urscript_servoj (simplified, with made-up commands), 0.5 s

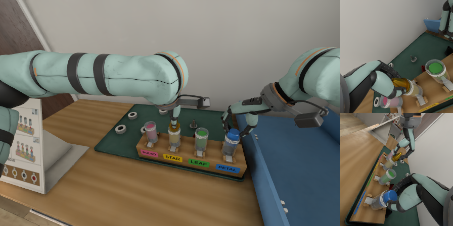R joints 91 60 -45 106 123 -89 30, 514 -80 1020, 0 1 -100, 42 91 0, 25, tips 13 21 104, 18 59 105, 3 57 105. L joints 127 61 -84 116 113 -105 126, 517 96 1029, 0 1 -100, -98 -17 0, 19, tips 13 -22 104, 18 -55 106, 3 -54 105. Torso joints 149. Base. Head 14 21. Camera 221 23 1276, 79 23 -57, 24 -97 -6
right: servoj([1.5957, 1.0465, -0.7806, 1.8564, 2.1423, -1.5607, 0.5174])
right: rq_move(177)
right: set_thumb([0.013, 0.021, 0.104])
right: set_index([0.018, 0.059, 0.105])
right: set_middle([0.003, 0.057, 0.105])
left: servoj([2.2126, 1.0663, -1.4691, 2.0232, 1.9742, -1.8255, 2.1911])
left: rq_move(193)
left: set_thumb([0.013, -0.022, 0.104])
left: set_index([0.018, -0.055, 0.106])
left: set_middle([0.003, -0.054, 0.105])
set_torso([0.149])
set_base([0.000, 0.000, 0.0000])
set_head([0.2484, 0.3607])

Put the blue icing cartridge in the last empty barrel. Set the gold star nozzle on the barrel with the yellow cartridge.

right: servoj([1.6266, 1.0116, -0.7822, 1.7980, 2.1855, -1.5897, 0.4683])
right: rq_move(145)
right: set_thumb([0.013, 0.016, 0.104])
right: set_index([0.018, 0.063, 0.106])
right: set_middle([0.003, 0.062, 0.105])
left: servoj([2.2117, 1.0664, -1.4691, 2.0226, 1.9734, -1.8250, 2.1901])
left: rq_move(245)
left: set_thumb([0.015, -0.038, 0.100])
left: set_index([0.017, -0.044, 0.102])
left: set_middle([0.004, -0.051, 0.104])
set_head([0.2474, 0.3592])
